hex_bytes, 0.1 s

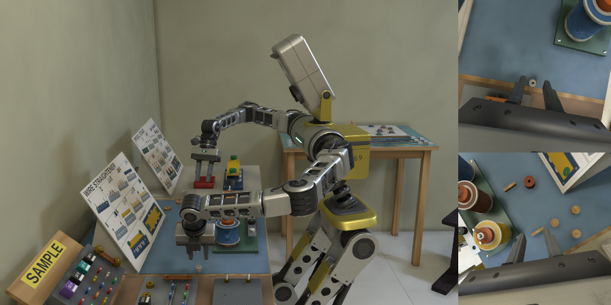R -117 603 1714, -16 90 -40, -93 0 37, 36. L -107 677 1237, 2 91 42, 100 0 -4, 35. Base. Camera 733, -1 28 96, 100 2 0

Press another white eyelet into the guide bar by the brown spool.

7428DD7F5800800800AD4800800800800800800AE7800800800
